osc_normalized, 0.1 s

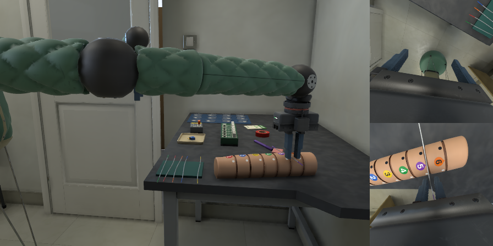R 1082 -149 856, 0 0 -100, 100 4 0, 16. L 616 180 989, 0 0 -100, 0 -100 0, 110. Camera 729 -882 1112, 6 98 -21, 100 -6 0

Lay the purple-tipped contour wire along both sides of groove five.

[0.000, 0.007, 0.030, -0.001, 0.001, -0.049, 0.71, 0.000, 0.000, 0.000, 0.000, 0.000, 0.000, -1.00]
